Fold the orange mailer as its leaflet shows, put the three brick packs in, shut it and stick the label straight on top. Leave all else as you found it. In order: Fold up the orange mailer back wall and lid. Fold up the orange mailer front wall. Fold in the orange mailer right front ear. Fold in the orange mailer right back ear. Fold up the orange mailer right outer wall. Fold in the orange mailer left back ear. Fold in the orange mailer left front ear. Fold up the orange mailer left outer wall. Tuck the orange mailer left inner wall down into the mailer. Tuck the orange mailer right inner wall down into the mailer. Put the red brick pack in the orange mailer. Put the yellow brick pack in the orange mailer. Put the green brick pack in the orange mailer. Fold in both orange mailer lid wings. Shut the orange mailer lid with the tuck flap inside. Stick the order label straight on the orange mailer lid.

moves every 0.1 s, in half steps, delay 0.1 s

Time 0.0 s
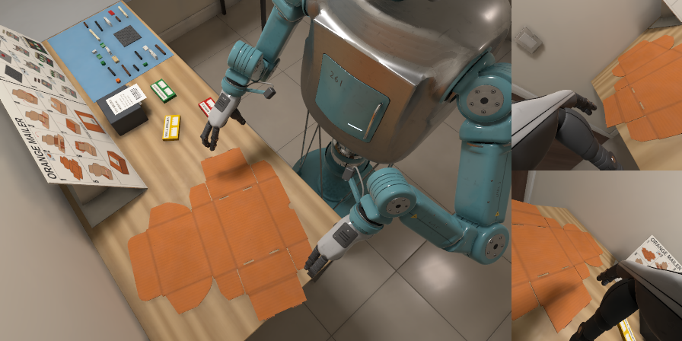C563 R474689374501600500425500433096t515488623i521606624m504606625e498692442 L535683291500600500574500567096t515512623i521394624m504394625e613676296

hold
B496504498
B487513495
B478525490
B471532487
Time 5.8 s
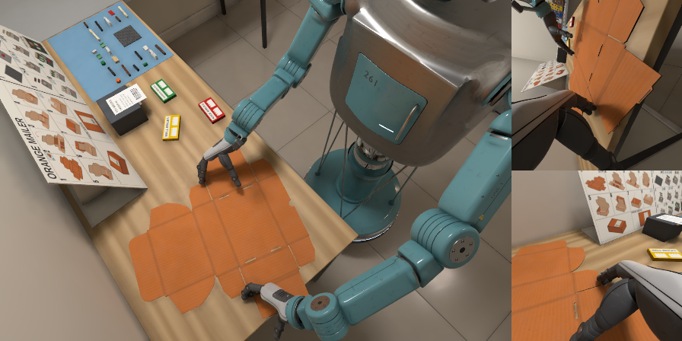C563 R467713349504577436405524522096t515488623i521606624m506608625e523692436 L499717260460582460562492422096t515512623i520394624m504394625e592663291

R546504517500492498500m497498501 L569500528502492500500
R543504519500490498500m497497501 L567500530502492500500i501500500
R545504519500490498500 L565500530500492500500
R545504521500490498500 L565500530500494500500i501500500
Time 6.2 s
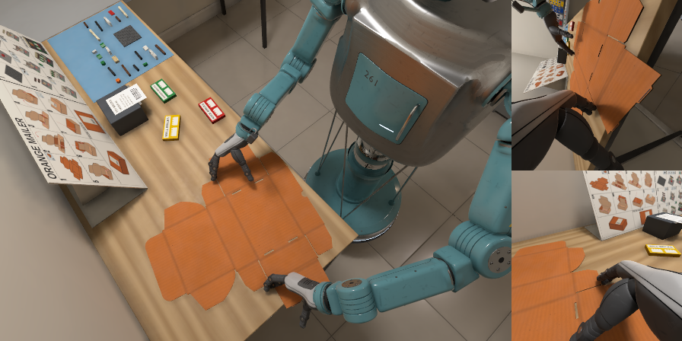C563 R476713353508576436404523515096t515488623i521606624m505608625e528694442 L514717266462582458567493426096t515512623i521394624m504394625e613670288

R545504521502490498500m497497500 L565500532500494500500
R545504521502492496500m497497500e513498534 L563500532500492500500i501500500
R545504521500492496500e513498536 L563502532500492500500
R543504523500490498500e517498537 L563502534500492500500
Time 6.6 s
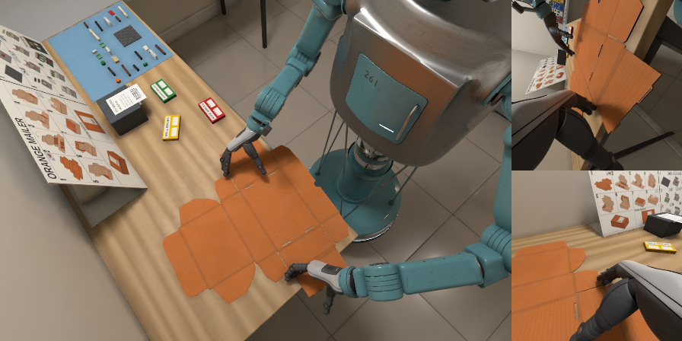C563 R486713358513577437403523509096t515488623i521606624m504606625e533694451 L530717273465582455572493431096t515512623i521394624m504394625e634671289

R543504523500490498500e519496537 L563500536500492500500
R543504525500490496500 L561500536500492498500
R543504525500490496500m499498501 L561500536500492498500
R541504525502490498500 L561502538500492500500
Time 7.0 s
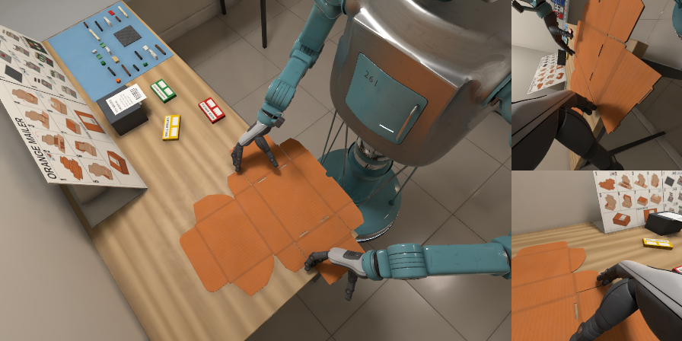C563 R495713363517576438403523502096t515488623i521606624m503606625e537693459 L543717281468582453576492435096t515512623i521394624m504394625e648670291

R533492523502492498500 L551490530500492500500
R510460514 L524458505
R488444504m500499500 L502442488
R488464500m501501500 L496464488
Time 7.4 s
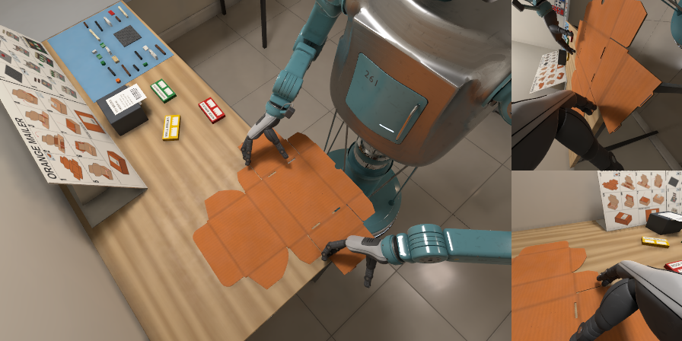C563 R500710367520577439403523498096t515488623i521606624m503605626e537692462 L552713286470582451578493438096t515512623i522394624m504394625e655667292

L498490496i499500500
Rm501502500
hold
hold
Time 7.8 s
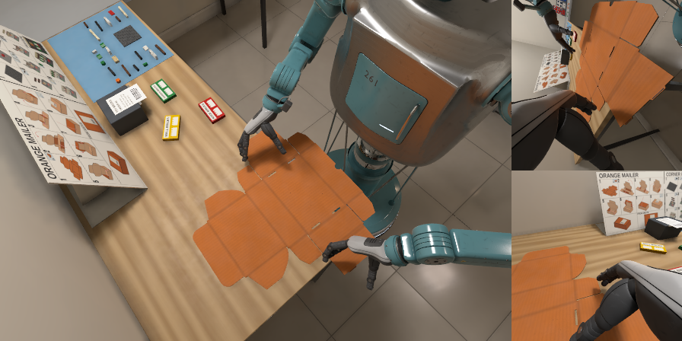C563 R498705367520577439403524498096t515488623i521606624m504606626e535692461 L551708284470582452578492438096t515512623i521394624m504394625e654665290

hold
R498500500 L498500500
hold
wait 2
B498500500
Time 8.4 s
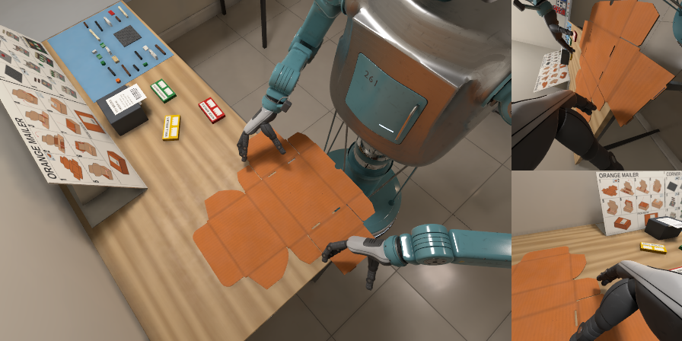C563 R498705366520577439403524498096t515488623i521606624m504606626e534692461 L551708284470582452578492438096t515512623i521394624m504394625e654665290

B487500500
R500498500 B472500500
B458500500
B450500500
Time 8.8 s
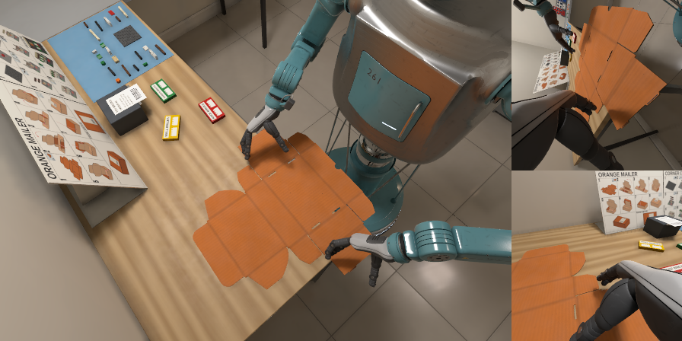C563 R502705370521577439403524498096t515488623i521606624m504606626e539692464 L555709287470582452578492438096t515512623i521394624m504394625e658665293

B450500500
B457500500
B469500500
B485500500
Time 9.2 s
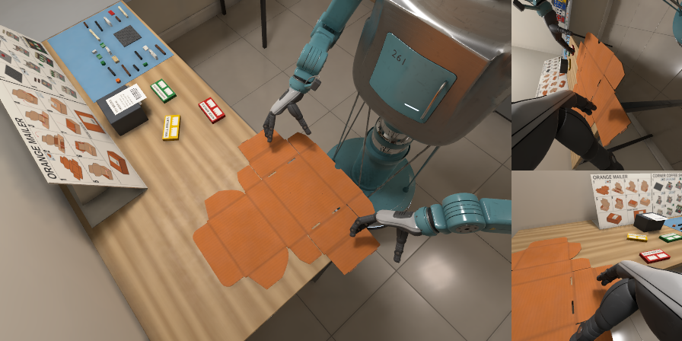C563 R521705385520577439403524498096t515488623i521606624m504606626e558692480 L573708303470582451578492438096t515512623i521394624m504394625e677665309

hold
hold
hold
hold
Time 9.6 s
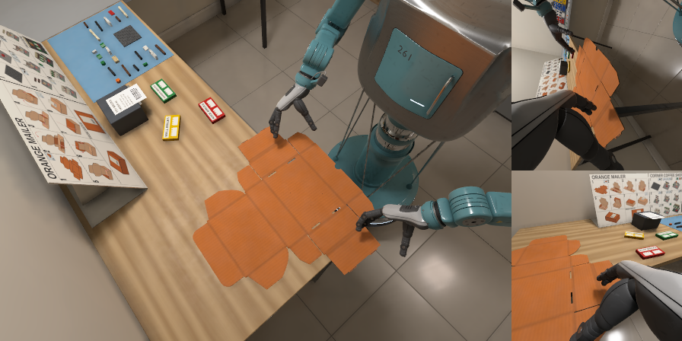C563 R522705386520577439403524498096t515488623i521606624m504606626e558692480 L574708303470582452578492438096t515512623i521394624m504394625e678665309

hold
hold
R465486479496508490500 L472500503506504494500t500497501i500507501m500504500
R429472458491516480500 L446498510514506488500t500491501i500508501m500509500
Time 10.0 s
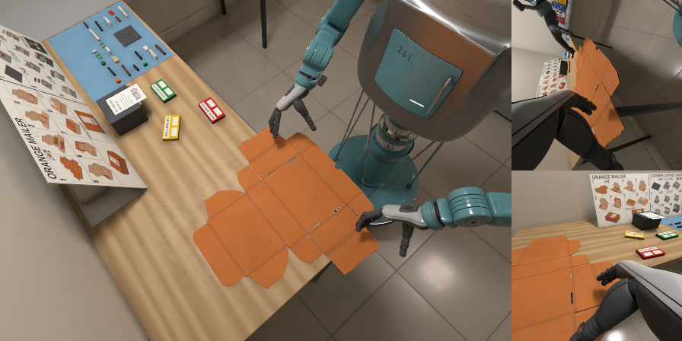C563 R521705386521576439403525498096t515488623i521606624m504606626e556692477 L574708304470583452578492438096t515512623i521395624m504394625e675666309

R414470447489518476500 L435498516516508486500t500492501i500507500m500505500
R419474450489518476500 L441500522516508486500i500503500m500505500
R427476456489518476500 L451500529516508486500t500498500i500503500m500502500
R431482458489518476500e456486437 L453500533518508487500t500491501i500507501m500504500
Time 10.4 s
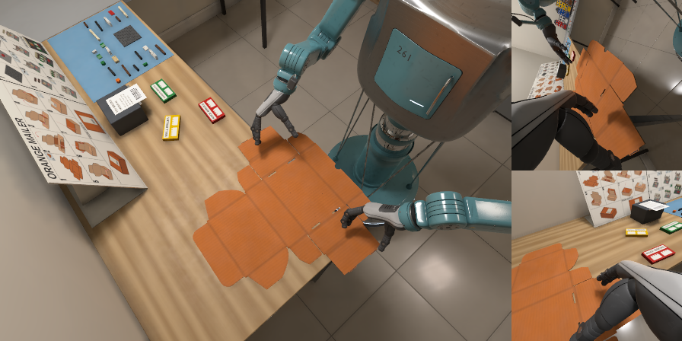C563 R506699376524568431409540507096t515488623i521606624m504606626e548693463 L563708307475589462574492433087t515504624i521403625m504401625e661670307

R435486460491518476500 L455500535518508487500t500498500i500501500m500501500
R439488462491518476500 L459500539516508486500t500501500i500498500m500501500
R445490464489518476500e463476463 L467502549516508486500
R449494468489520476500e463476475 L474502561516508488500
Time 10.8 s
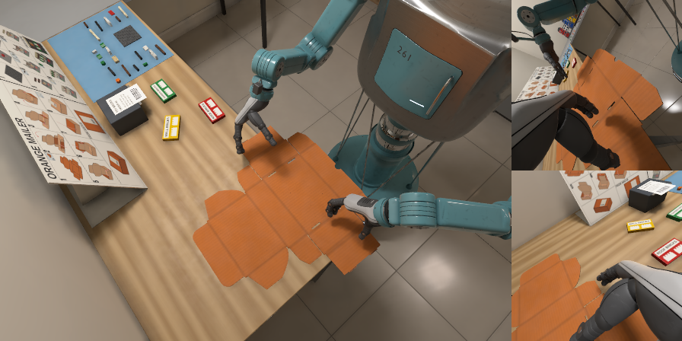C563 R491695365527556422421559515096t515488623i521606624m504606626e537688448 L553709317484596477569494428082t515501625i521405625m504404625e643672308

R455498473489520476500e471480473 L486504580516506490500
R461498475489518476500e477482475 L497508594516506490500
R465498477491518478500e476480483 L507510598516506490500
R469500481491520478500e480482483 L509512594516506490500
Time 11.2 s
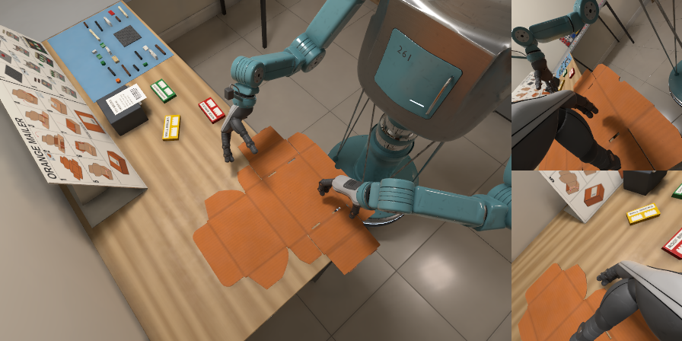C563 R482694360526546415434573519096t515488623i521606624m504606626e533684444 L550710332490599488565498424083t515502625i521404625m504404625e638674312

R474502483489520476500e484486488 L506516578516506490500
R480504483489518476500e486490494 L502522558516504490500
R482516487487512476500e492494496 L499534534510502492500
R486532490483508475500e500498496 L496542516
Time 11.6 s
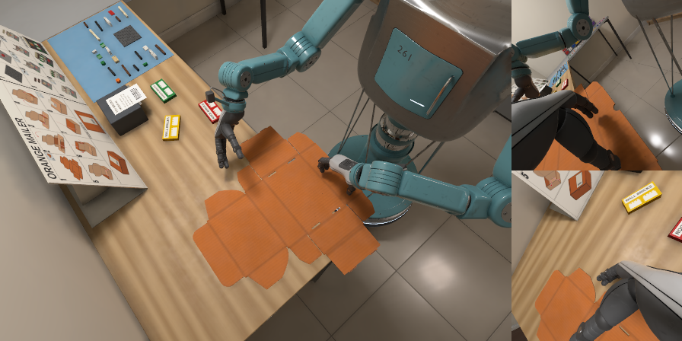C563 R476694355521535409451585521096t515488623i521606624m504606626e529681442 L552714350497600500562502422083t515502625i521404625m504404625e634679317

R490548492483506473500e500500504 L498536504
R494554492485506476500e500502504 L500524500
R501536478490504486500e500498492 L500514500
R507512460e495490482
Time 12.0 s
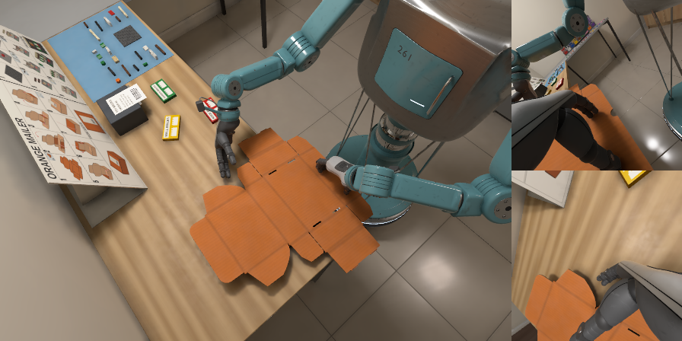C563 R474703353521518404471595512096t515488623i521606624m504606626e528680441 L551721352499600502562502422083t515502625i521404625m504404625e634681320

R511500452e489484480
R509500452e487484482
R509500452e485482480
R509500454e487482480 L500498498
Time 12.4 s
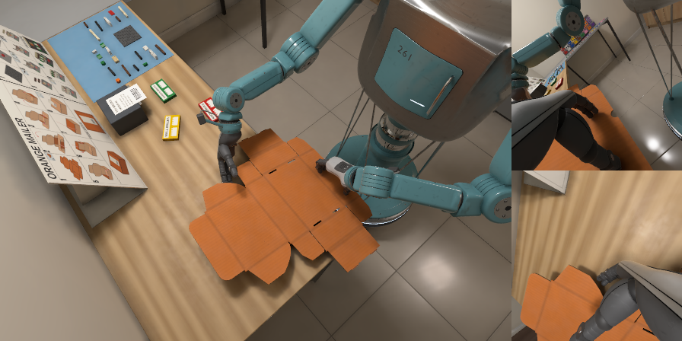C563 R476703344521517404471595511096t515488623i521606624m504606626e526678437 L551721352498600502562503421083t515502625i521404625m504404625e634681320

R507500472e492488488 L496480496
L490464492498500504500
L478464487492502512500
L469474479483502520500
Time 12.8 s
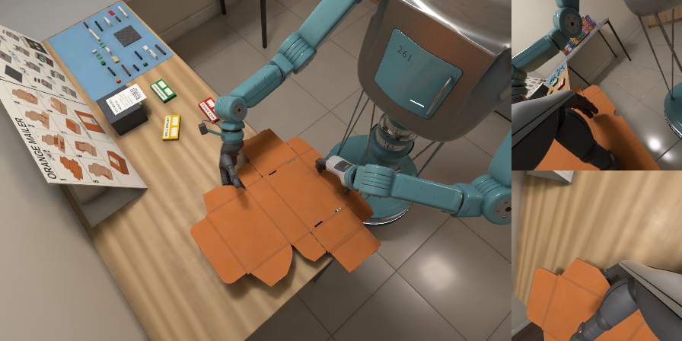C563 R477704338521518404471595511096t515488623i521606624m504606626e525675435 L550716350496600501562503421083t515502625i521404625m504404625e633679318

L457482471481502525500
L453488465481502527500
L455496461481500527500
L461502457479500527500
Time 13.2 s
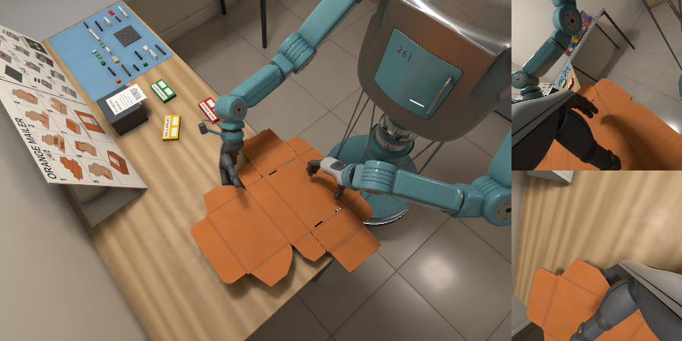C563 R477704338521518404471595511096t515488623i521606624m504606626e525675435 L540713343478597487560503420083t515502625i521404625m504404625e632678317

L473510451479502527500
L485518452481502525500
L495530466487500518500
L500538486492500510500
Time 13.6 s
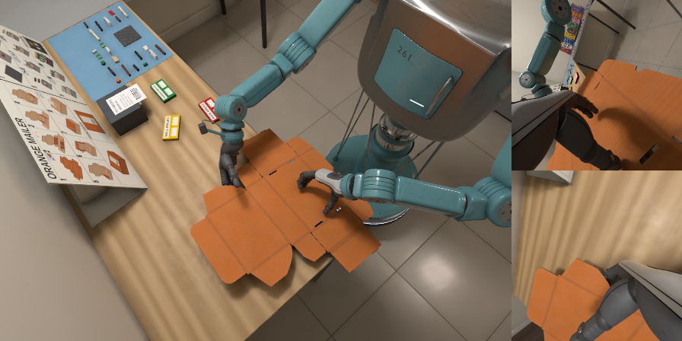C563 R477704338521518404471595511096t515488623i521606624m504606626e525675435 L534715333461588475559503419083t515502625i521404625m504404625e636679317

L510538498496500504500
L518538503i501500500
Ri500498501 L516536502
L512534500t506500500i505501500
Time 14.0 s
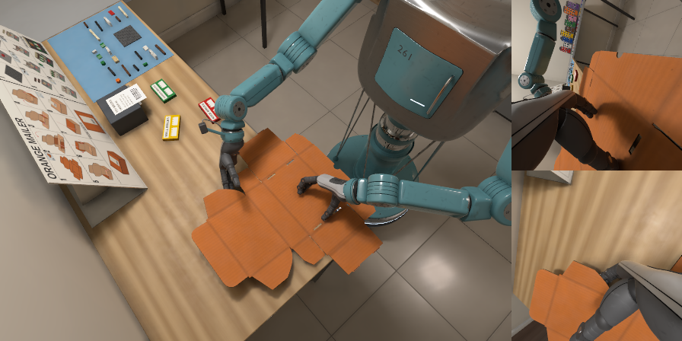C563 R477704338521518404471595511096t515488623i521607624m504606626e525675435 L535718332456585472559503419084t510502624i517404625m504404625e638680318

Ri500497501 Lt509500500i507501501
Lt511500500i507502501
R500500496 Lt512501501i508502501
R508500486496492510500 Lt513501501i508503501
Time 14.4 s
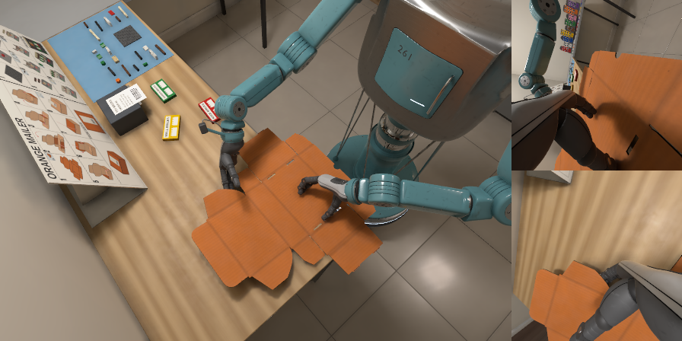C563 R477704338521518404471595511096t515488623i521606624m504606626e525675435 L535718332456585471560504420084t509502623i517402625m504404625e639680318

R521502477491482520500 Lt514501501i509503501
R527502475491478526500i500497501 Lt515500501i509503501
R527502479491478526500i500496502 Lt515500501i508503501
R522498485491478526500e500504512 Lt516500501i508504501
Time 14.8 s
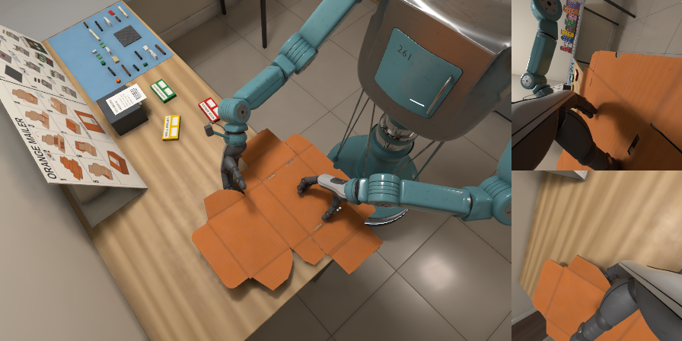C563 R481704335528517405459591504096t515488623i521607624m504606626e526676435 L535718332456585471560504420084t510502624i518403625m504404625e639680318

R520496493491478528500 Lt516500501
R520488499491480528500i500496502 Lt517499500i508504501
R522482503493480528500 Li509503501
R524476505493482530500i500495502 Lt517498500
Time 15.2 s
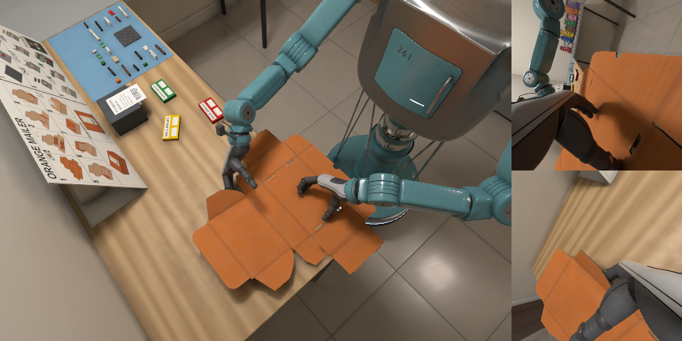C563 R485703335539519410440579490096t515488623i521608623m504607626e526678440 L535718332455585471560504420085t513504624i520404625m504404625e639680318

R526474509493482530500
R526474513493480530500i500492503 Li508504501
R528476515493478530500m500499499 Lt517497500i508504501
R530478517491478528500i500492503
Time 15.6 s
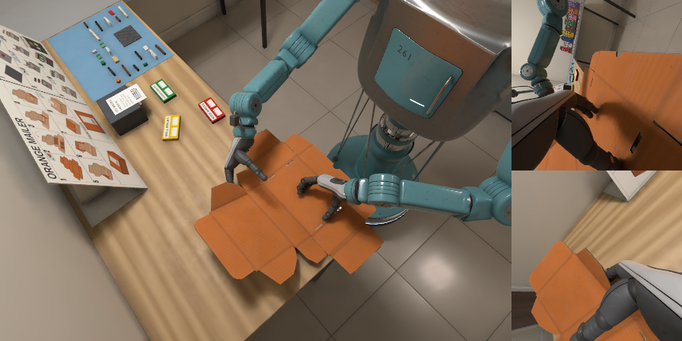C563 R489699338544524414427566481096t515488623i521608623m504607626e527680445 L534717332455585471560504420085t514504624i521404625m504404625e639680318

R533480519491478528500i500492503 Lt517497501i508504501
R537484521491478528500 Lt517496501
R539488525491476528500
R543492529491476526500i500493502
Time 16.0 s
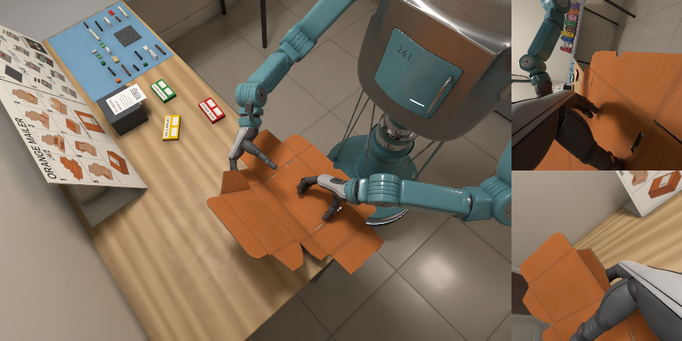C563 R495694345551530419418545465096t515488623i521606624m504606625e527682456 L534717332455585471559504420085t515504624i521404626m504404625e639680318

R547496531491476526500
R551500538493474524500 Lt516495500
R553504544493472524500
R541510537493472524500i501501500
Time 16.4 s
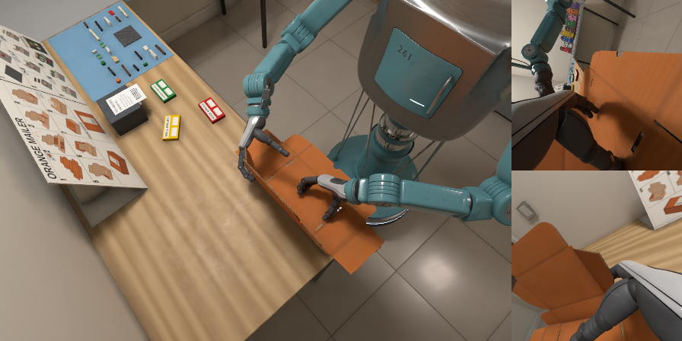C563 R503693352556535425417529452096t515488623i521599626m504606625e529682464 L534717332455585471559504420085t515503624i522404626m504404625e639680318

R527518527493472522500i501504499
R511532518495470520500i501505499 Lt517495500i507504501
R500544514495470518500i500503499
R496550510495470518500i499502499m500500501 Lt517495501
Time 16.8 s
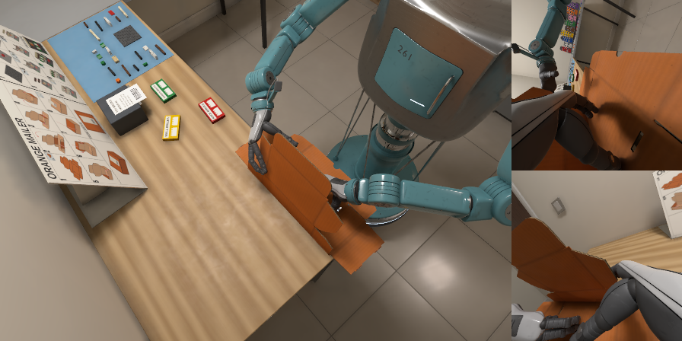C563 R509698360565543437427511433096t515488623i522603625m504607625e528680471 L535717332455585471559504420084t515503624i522403626m504404625e639680318

R500550510495472518500i499502499
R510540514498478514500 Lt517494501
R520526517500486510500i499502499m500498501
R516516512502492506500 Lt505496501i502502501m500501500
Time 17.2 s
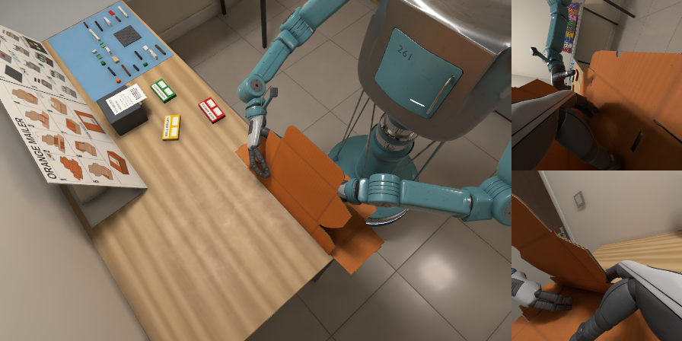C563 R510706363570548447439501421096t515488623i522604625m505608625e529681470 L535717332455585471559503420084t515503625i522404626m504404625e639680318

Ri499504499m499496501 Lt502493501i500504501m500503500
Lt501489501i500507501m500504500
R502504498m499495501 L508536502t504488501
Ri500501500m499494501
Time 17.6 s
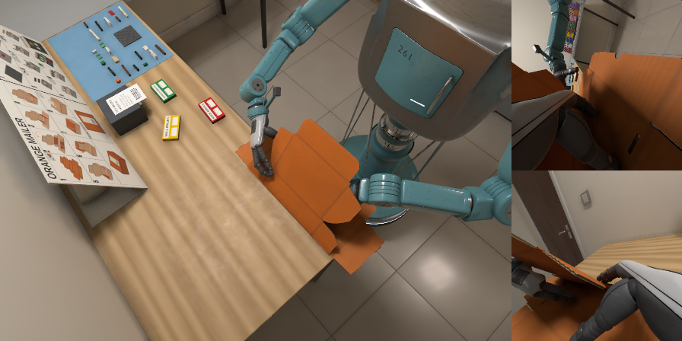C563 R511708364569550448441499420096t515488623i521606624m505609625e529682470 L535718332456585471560504420082t510502624i517404626m504406625e639680318

R498502498502502498500i500499500 Lt506491501i504506501
R478496491508512496500m498494501 Lt506493501i505505501m500499500
R456490489514524494500m498494501 Lt506495501
R444490496518530495500 Lt506496501i505504500m500498500
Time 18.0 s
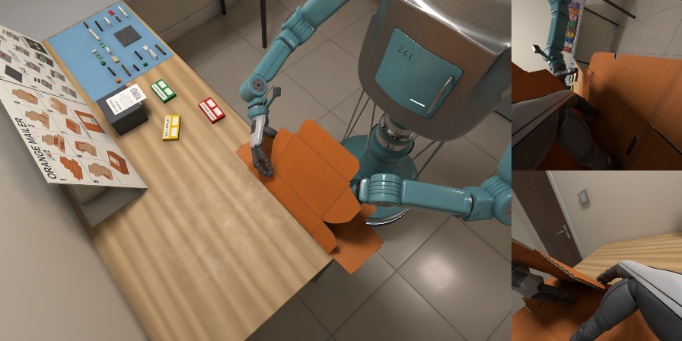C563 R510707364568550447438502422096t515488623i521603625m504607626e528681470 L536718332456585471560504420082t509502624i516403625m504407625e639680318

R444494512518532495500m499496500e477476519 Lt506497501i505503500
R449490528514532490500i501505499m500500499
R455488539512532488500i501505498m501503499 Lt506497501i505502501
R465482535510532486500i500504499m501504500 Lt506498501
